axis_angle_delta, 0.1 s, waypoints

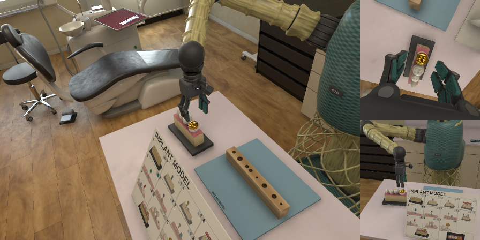R 725 -149 171, 5 0 -100, 99 13 5, 69. Base. Camera 982 545 794, -20 -72 -66, -92 37 -12

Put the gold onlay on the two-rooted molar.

position: -4.1 -0.5 3.7; rotation: 0.10 -0.99 0.00 10.8; gripper: 8.0
base: 0.0 0.0 0.0
